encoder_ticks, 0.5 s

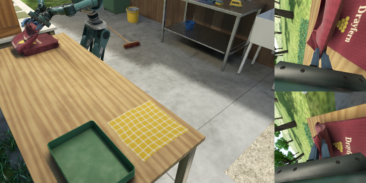R joints 107 36 -127 113 -148 58 14, 569 -160 189, 79 0 -61, -61 -1 -79, 9. L joints 90 22 -104 106 33 -78 8, 557 39 197, 79 1 -61, -61 -1 -79, 8. Torso joints 424. Base. Camera 1056 1982 926, -51 -59 -62, -76 65 0
3268,2462,601,3333,361,2713,2213,9,3072,2295,869,3253,2421,1155,2134,8,424,0,0,2048

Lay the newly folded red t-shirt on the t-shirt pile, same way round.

3230,2474,594,3376,298,2752,2256,6,3040,2295,849,3296,2379,1125,2174,5,424,0,0,2048
